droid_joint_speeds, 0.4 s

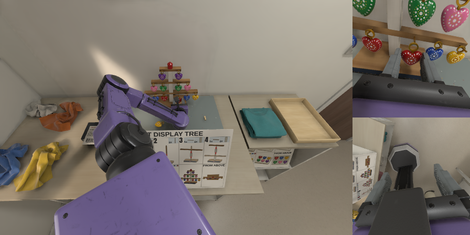R joints 170 35 35 119 -8 -91 72, 385 -177 391, 0 0 -100, 0 -100 0, 94. L joints 37 84 98 111 -42 103 96, 436 576 98, 49 83 -26, 86 -51 0, 42. Torso joints 800. Base. Head 57 52. Camera 91 64 710, 34 52 -78, 84 -54 0

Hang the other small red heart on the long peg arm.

[0.00, 0.00, 0.00, 0.00, 0.00, 0.00, 0.00, 0.00, -0.01, 0.04, -0.04, -0.15, -0.03, -0.33, 0.16, 0.60, 0.000, 0.000, 0.000, 0.000, 0.00, 0.00]
